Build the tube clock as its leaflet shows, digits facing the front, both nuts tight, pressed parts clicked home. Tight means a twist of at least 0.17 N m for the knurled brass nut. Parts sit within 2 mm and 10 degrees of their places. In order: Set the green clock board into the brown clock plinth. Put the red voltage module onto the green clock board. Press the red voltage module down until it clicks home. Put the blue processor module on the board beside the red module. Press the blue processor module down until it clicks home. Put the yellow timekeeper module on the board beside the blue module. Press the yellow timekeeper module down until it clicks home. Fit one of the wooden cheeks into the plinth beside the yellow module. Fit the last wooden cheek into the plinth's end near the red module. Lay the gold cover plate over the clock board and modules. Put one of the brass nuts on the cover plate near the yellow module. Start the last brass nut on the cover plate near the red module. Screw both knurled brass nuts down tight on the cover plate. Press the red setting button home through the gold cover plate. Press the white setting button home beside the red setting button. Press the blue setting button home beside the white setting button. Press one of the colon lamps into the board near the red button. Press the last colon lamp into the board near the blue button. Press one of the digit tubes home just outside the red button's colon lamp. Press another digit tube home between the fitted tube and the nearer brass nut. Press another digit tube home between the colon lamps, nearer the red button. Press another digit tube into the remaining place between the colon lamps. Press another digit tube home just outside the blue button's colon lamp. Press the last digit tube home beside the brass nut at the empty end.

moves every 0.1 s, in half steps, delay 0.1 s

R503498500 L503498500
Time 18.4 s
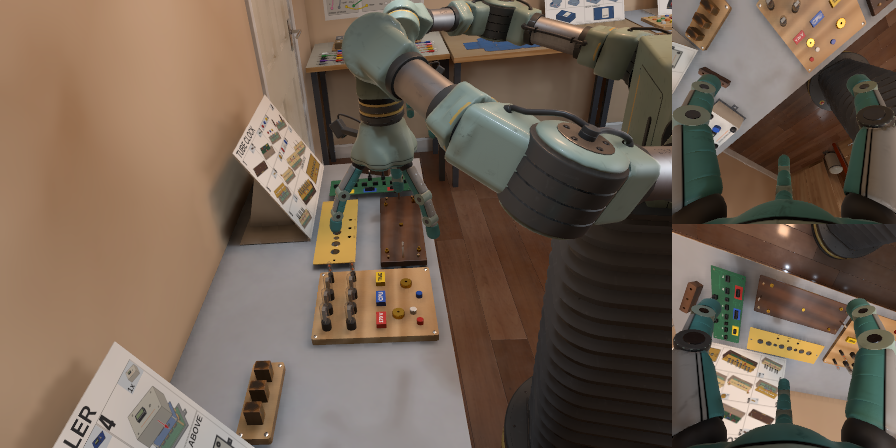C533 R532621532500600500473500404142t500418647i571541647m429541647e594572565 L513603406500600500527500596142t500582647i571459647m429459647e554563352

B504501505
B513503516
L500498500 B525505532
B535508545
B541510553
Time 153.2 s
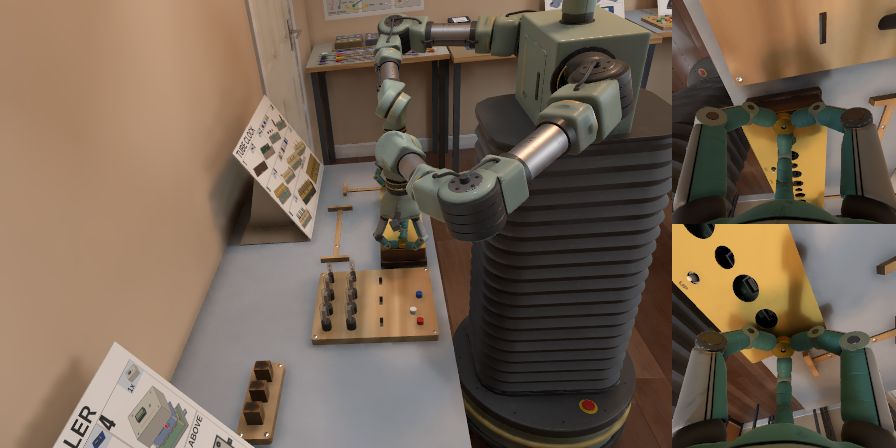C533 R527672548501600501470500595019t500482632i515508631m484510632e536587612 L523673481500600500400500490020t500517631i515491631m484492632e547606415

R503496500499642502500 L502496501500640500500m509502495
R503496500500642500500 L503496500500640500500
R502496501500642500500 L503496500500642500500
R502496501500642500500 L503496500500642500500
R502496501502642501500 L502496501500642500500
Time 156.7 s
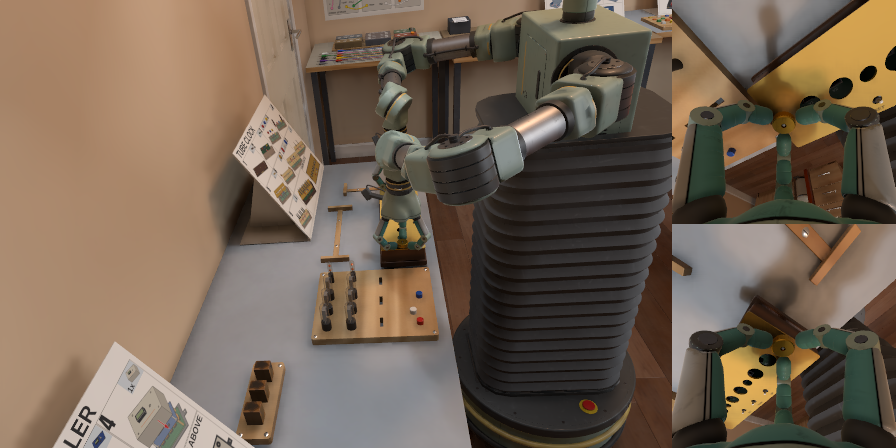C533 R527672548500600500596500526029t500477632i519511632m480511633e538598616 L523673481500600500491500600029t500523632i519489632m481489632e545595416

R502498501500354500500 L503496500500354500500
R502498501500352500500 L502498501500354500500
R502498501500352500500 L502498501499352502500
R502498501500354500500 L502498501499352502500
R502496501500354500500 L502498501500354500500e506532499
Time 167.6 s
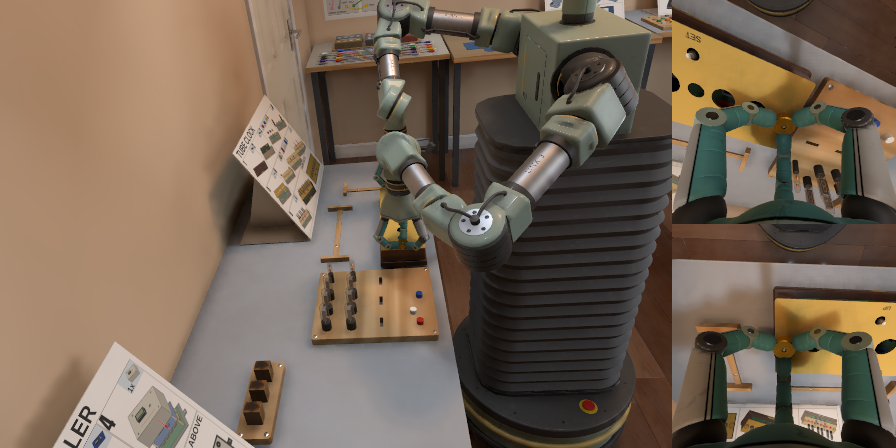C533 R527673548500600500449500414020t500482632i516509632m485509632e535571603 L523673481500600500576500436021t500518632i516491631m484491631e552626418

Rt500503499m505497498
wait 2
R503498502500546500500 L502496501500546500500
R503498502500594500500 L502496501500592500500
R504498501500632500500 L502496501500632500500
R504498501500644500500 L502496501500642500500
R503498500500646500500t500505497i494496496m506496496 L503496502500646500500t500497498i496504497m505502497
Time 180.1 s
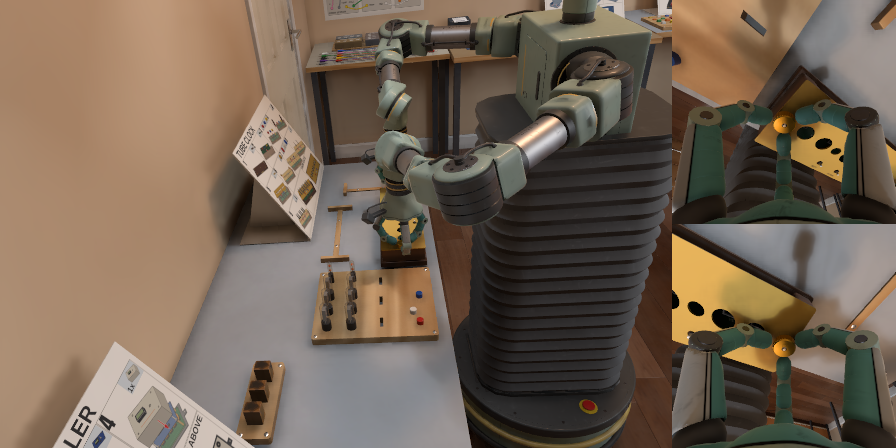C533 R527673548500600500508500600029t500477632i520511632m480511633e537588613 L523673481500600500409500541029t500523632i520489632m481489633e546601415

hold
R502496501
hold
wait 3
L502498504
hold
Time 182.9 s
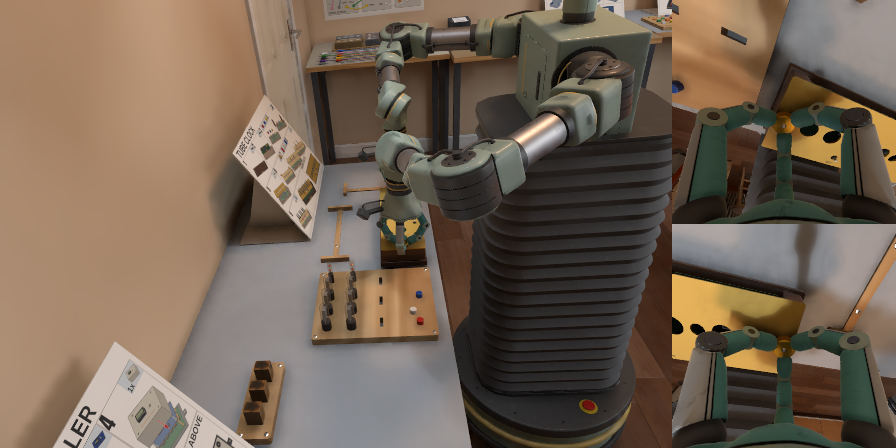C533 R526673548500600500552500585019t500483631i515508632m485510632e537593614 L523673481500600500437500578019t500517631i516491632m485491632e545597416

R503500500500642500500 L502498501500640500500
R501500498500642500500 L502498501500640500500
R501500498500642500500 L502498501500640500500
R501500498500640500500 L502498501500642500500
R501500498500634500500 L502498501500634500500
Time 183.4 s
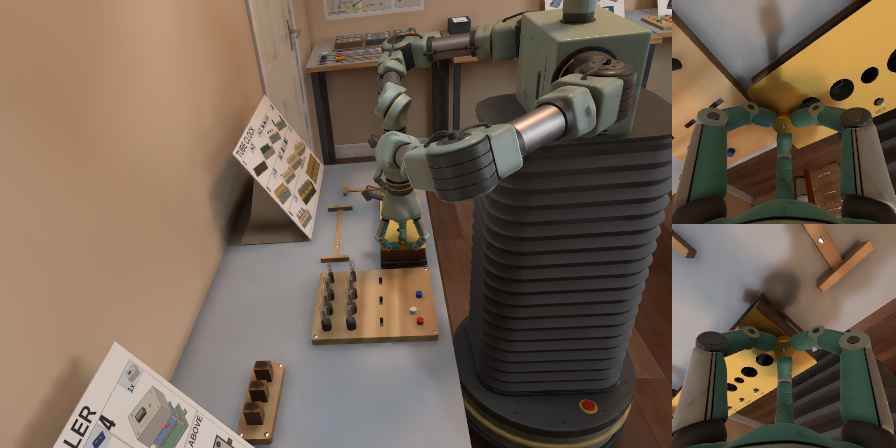C533 R527673548500600500600500502019t500483631i515508632m485510632e539602616 L523673481500600500531500595019t500517631i515491632m484492632e543590418

R501500498500596500500 L502498501500596500500
R500500500500554500500 L502498501500554500500
Ri474488477m522483478 Lm527512476
hold
hold
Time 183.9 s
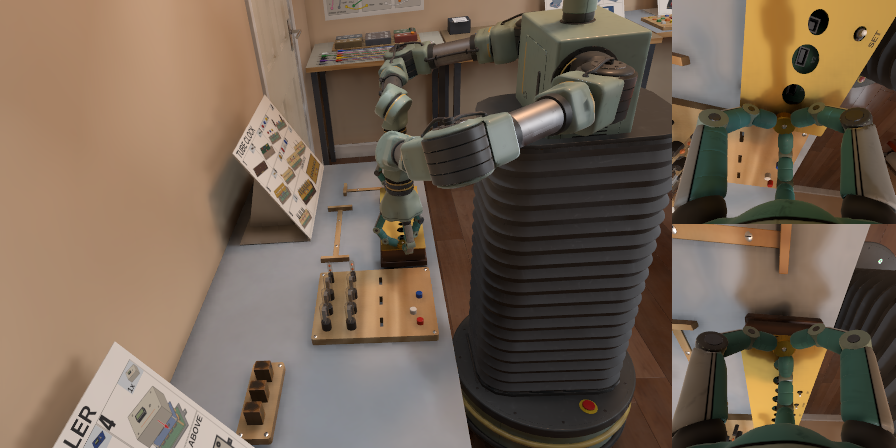C533 R527673548500600500588500452019t500483632i517507632m486511632e540606616 L523673481500600500575500566019t500517632i514490632m483492632e542587419

hold
R500500500500536500500 L503498500500538500500
R500500500500566500500 L503498500500572500500
R502500501500566500500 L503498500500572500500
Ri472490477m521481478 Li479517478m528511476
R502500501
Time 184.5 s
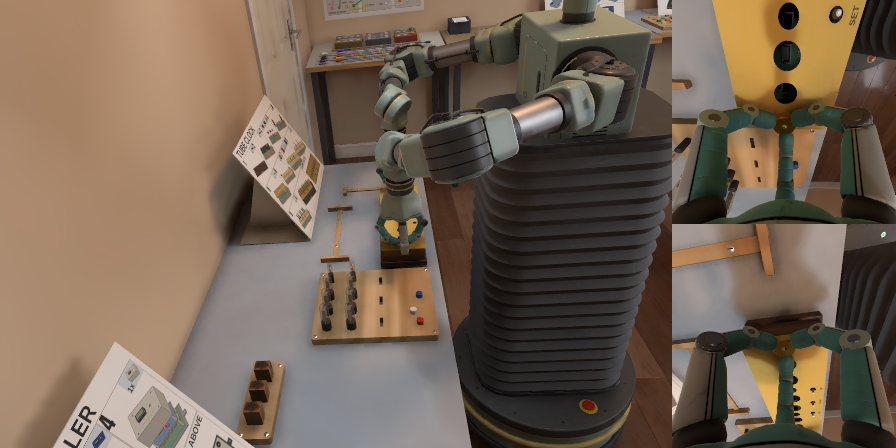C533 R527673548501600500571499429019t500483632i517506632m487511632e540609616 L523673481500600500591500540019t500517632i513489632m483493632e542585420

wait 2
R502498501t500516488i473492479m518481480 L502496501t500484488i482517480m527508478
R502496501t500511493i480494487m514488488 L502494501t500489493i486511488m520506487
Rt500504498i492498497m505495497 Lt500496498i495505497m508502497
Rt500499500i501500500m500501500 Lt500501500i501500500m500500501
R502496501500502503500t500498500i502501500m498501500 Lt500502500i502499500m498499500
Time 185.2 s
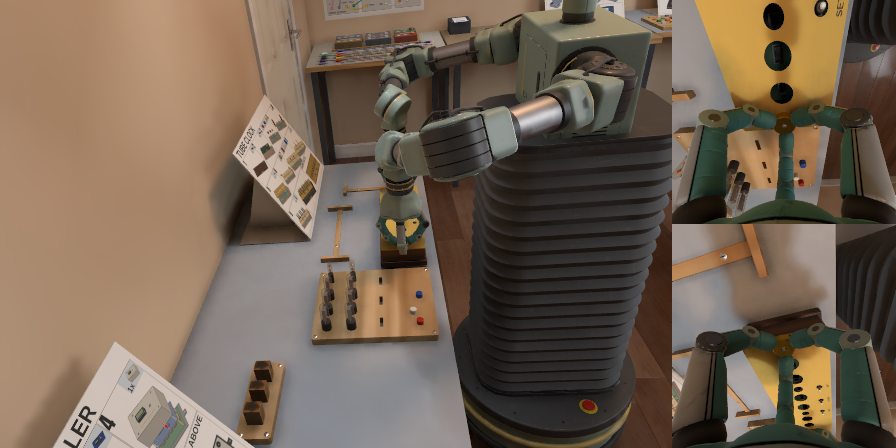C533 R526673548501600500568499427020t500482632i518506633m486511633e540609616 L523673481500600500593500538021t500518632i513489632m482493633e542584420

Rt500497500i503502500m497501500 L503496500t500503499i503498499m498498499
R502498501t500496500i503502500m497501500 Lt500504499i503498499m497498499
Rt500497500 Li502499500
Ri500502500m497501500 Lt500502501i503500501m499498500
Ri499502500m497500500 Lm501498500
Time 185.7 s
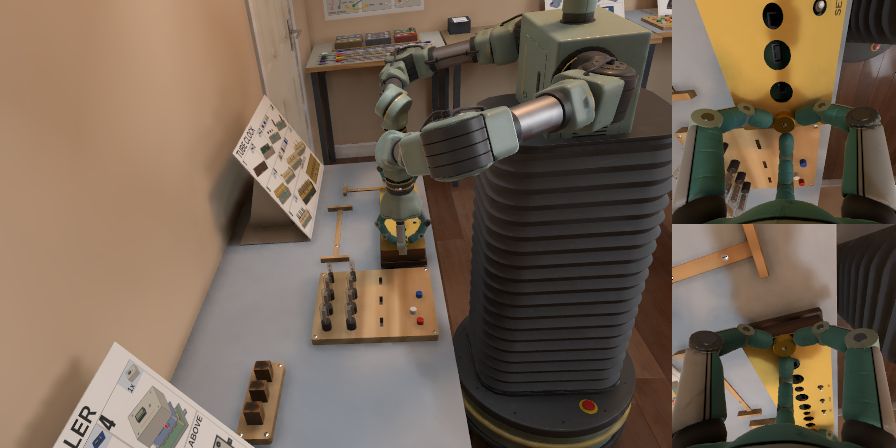C533 R526673548500600500568500426029t500477632i521509633m482513633e540609616 L523673481500600500593500537030t500523632i518487632m479490632e542584420

Ri499502500m498499500 Li502501501
Ri499502500 Lm501499500
Rm499499500 Li501501500
Ri500501500
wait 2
L502484501
L502472501
L502460501
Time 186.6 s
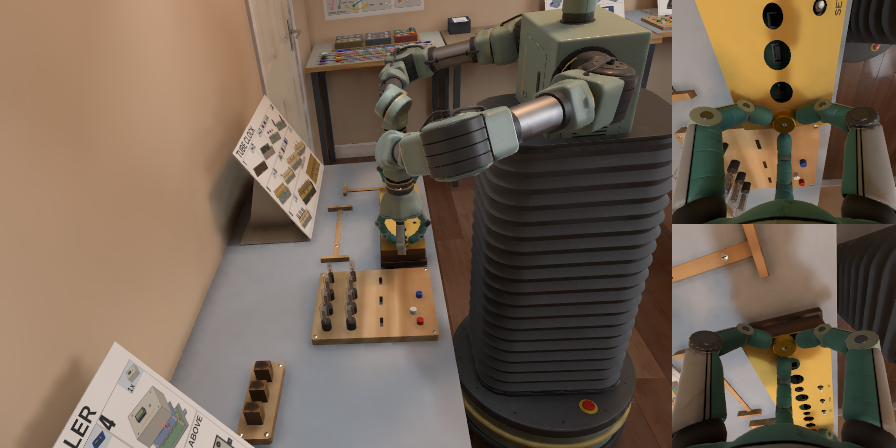C533 R526673548500600500568500426030t500477632i520511633m480511633e540609616 L523671481500600500593500537030t500523632i519489632m480489632e542583419

L503462502
L503472502
L502484501
hold
hold
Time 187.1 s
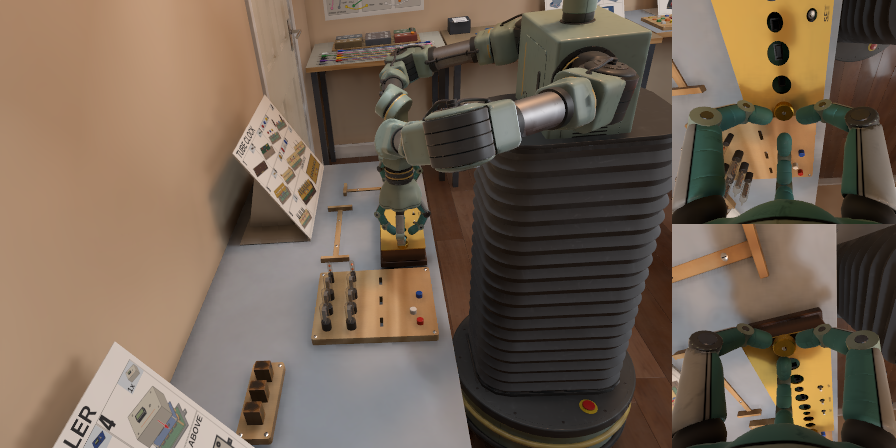C533 R526673548500600500568500426030t500477632i520511633m480511633e540609616 L523666481500600500593500537030t500523632i519489632m480489632e543580419

hold
Li501500500m500499500
Lt500507506i507496506m494496506
Lt500525515i522487515m478487515
Lt500542515i536479515m464479515
Lt500545507i541476507m458476507
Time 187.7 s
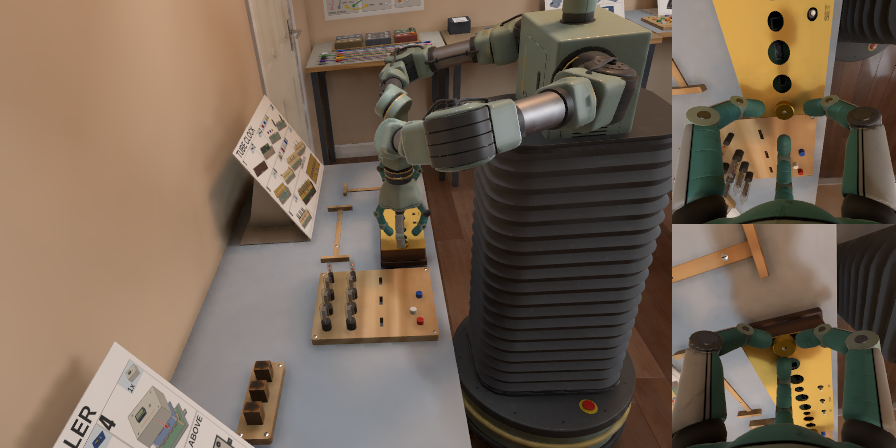C533 R526673548500600500568500426030t500477632i520511633m480511633e540609616 L523666481500600500593500537079t500548647i541476647m459477647e543580419

Lt500533499i530483499m470482499
Lt500518497i516491497m484491497
hold
hold
hold
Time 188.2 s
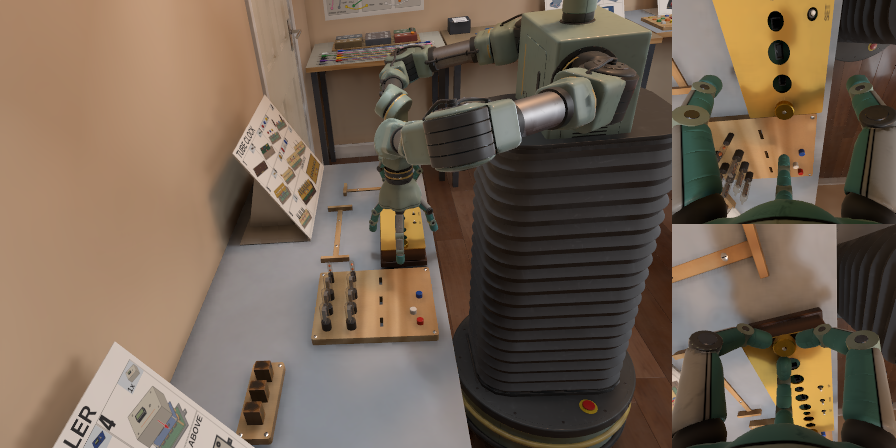C533 R526673548500600500568500426030t500477632i520511633m480511633e540609616 L523666481500600500593500537142t500582646i570459647m429459647e543580419

R502484501 L503498492500498500500t500497500i498501500m502501500
R502472501 L505498484500494500500t500494500i496502500m504502500
R503464507 L504498474500490500500t500497501i499501501m501501501
R505462516 L504498471500488500500t500491502i489507503m511506503
R508454543 L504498471500488500500t500498500i497502500m502501500
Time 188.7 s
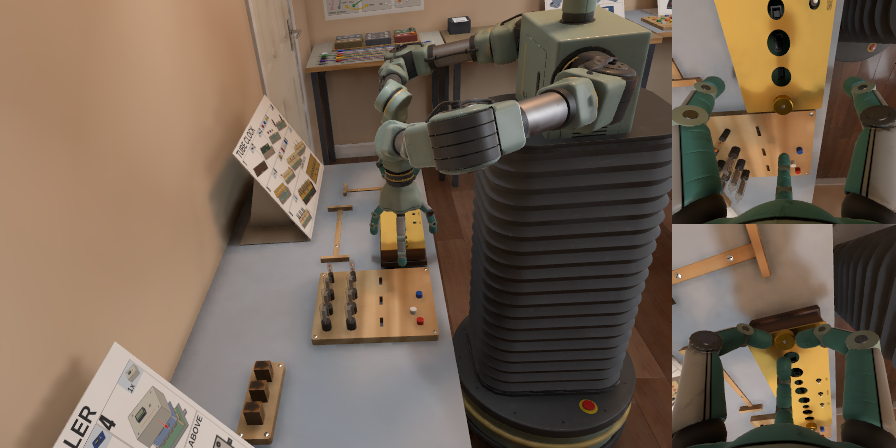C533 R526668549500600500568500426030t500477632i520511633m480511633e540606617 L523666477500600500591500541137t500576648i566462648m434462648e545580416

R509442569 L506498472499490502500t500498499m501501499
R514434597 L506498472499490502500t500500499i501499498m499500498
R515430612 L506496472499490502500t500498500i498501499m501501499
R516430621 L506498472500488500500t500496499m503501499
R515430622 L504498471500488500500t500496500i496502500m503502500
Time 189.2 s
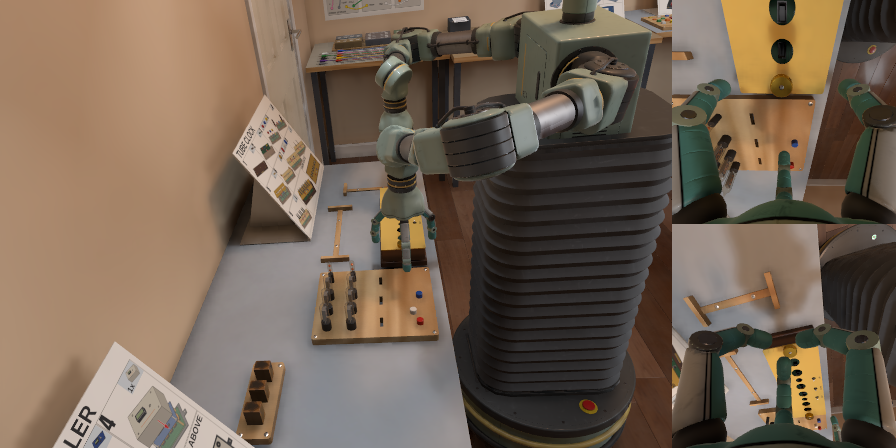C533 R529656567499600500568500426030t500477632i520511633m480511633e549597634 L524666471499600500588501548127t500572647i561465647m438464647e549581411

R517432623 L504500471500488500500t500496500i496502500m504502500
R517434623 L504498471500488500500t500493500i496502500m504502500
R517436623 L504498471500488500500t500498500i496502500m504502500
R517436623 L504498471500488500500t500495500i496502500m504502500
R517440623 L504498471500490500500t500494500i496502500m504502500
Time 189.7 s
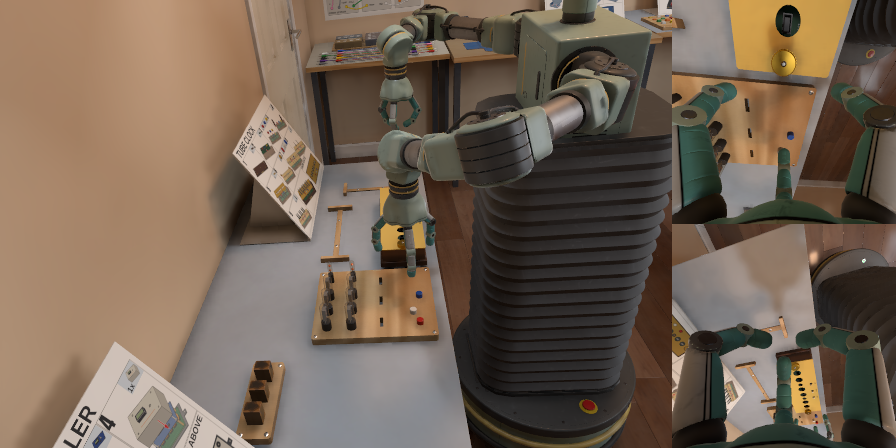C533 R532642593499600500568500427030t500477632i520511633m480511633e568587654 L524667465500600500583500556114t500565647i556468647m443467647e554581406

R516448618 L504498471500490500500i496502500m504502500
R512466595 L504498471500490500500t500494500i496503500m504502500
R511482567 L504500471500488500500i496503500m504502500
R506494536 L502500470500488500500t500495500i496503500m504503500
L504500468500488500500i496502500m504503500e517496487
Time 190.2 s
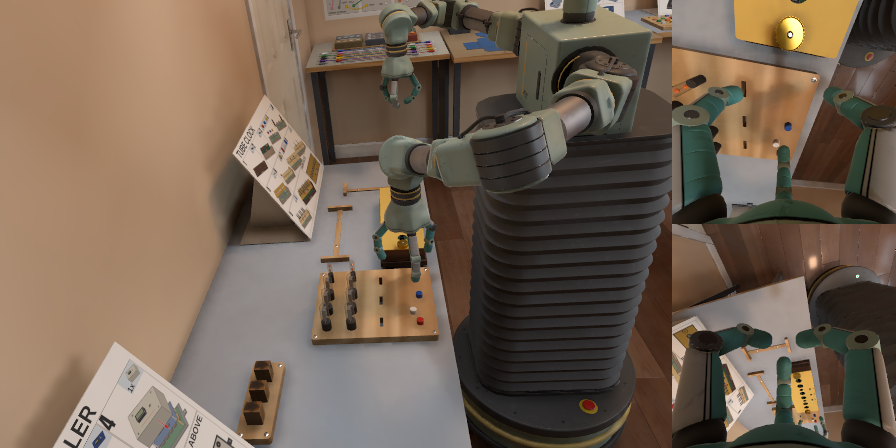C533 R535636611500600500568500426030t500477632i520511633m480511633e583584662 L524667459500600500578500562099t500556647i550471647m449470647e558582402

L504498468500488500500t500494500i496502500m504503500
L505498469500488500500t500496500i496502500m504502500
R503498500 L504498471500488500500t500494500i496502500m504502500
L504498471500490500500t500497500i496502500m504502500
L504498471500490500500t500496500i496502500m504502500
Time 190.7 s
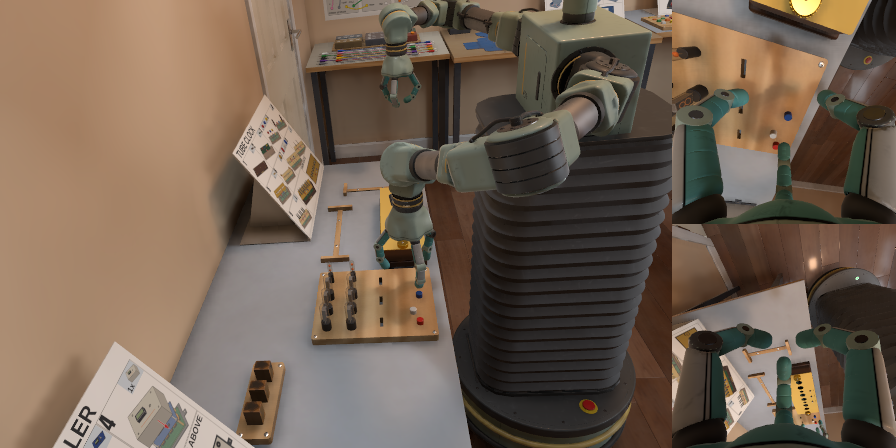C533 R535636612500600500568500426030t500477632i520511633m480511633e583584662 L525667452500600500573500569084t500548647i544475647m455474647e562582399

L505500469500490500500t500496500i496503500m507504500
L505500469500488500500t500495500i496503500m504502500
L505500469500488500500t500495500i496503500m504502500
L504498471500488500500t500495500i496502500m504503500
L504498471500488500500t500495500i495502500m504503500
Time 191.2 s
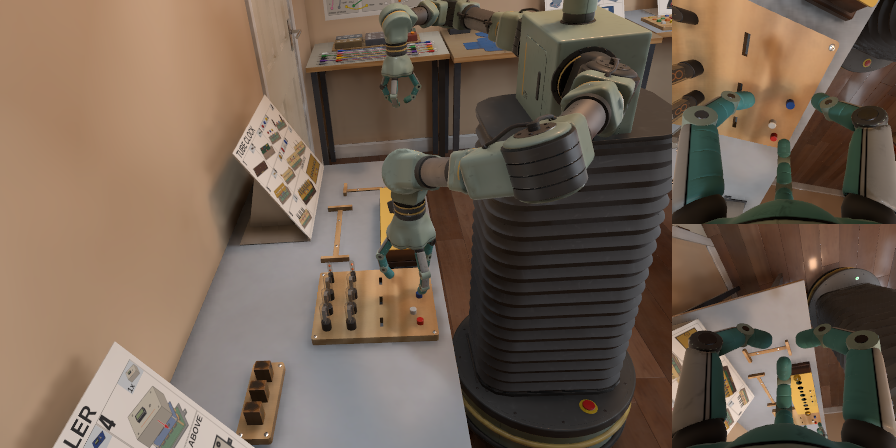C533 R535636612500600500568500426030t500477632i520511633m480511633e583584662 L525667446500600500567500574071t500542647i538478647m461478647e567582395

L502500470499488502500t500495500i495502500m504503500
L502500470499490502500t500495500i496502500m505502500
L502500470500490500500t500495500i496503500m505502500
L504500471500490500500t500495500i496503500m505502500
L504500471500488500500t500495500i495503500m505503500
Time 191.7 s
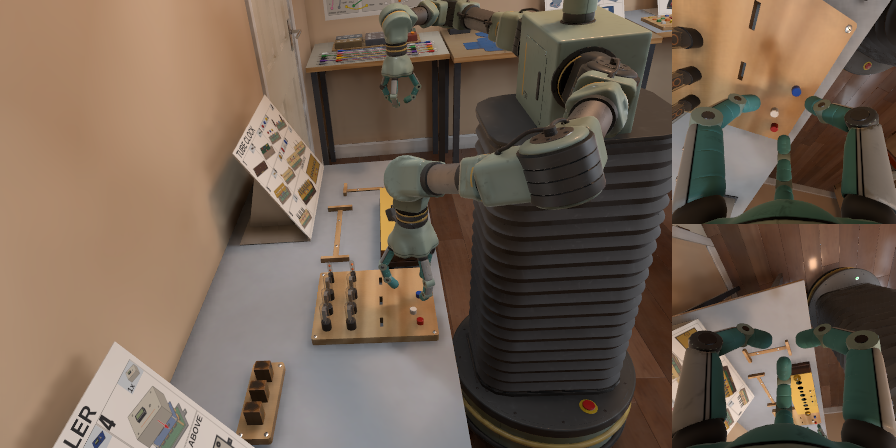C533 R535636612500600500568500426030t500477632i520511633m480511633e583584662 L525668440500600500561500579056t500534647i532482647m468481647e571583393

L505500469500488500500t500495500i495503500m505503500
L504502471500488500500t500496500i495503500m504503500
L504502471500488500500t500495500i495503500m505503500
L504504471500488500500t500496500i495503500m505503500
L504504471500490500500t500495500i495503500m505503500
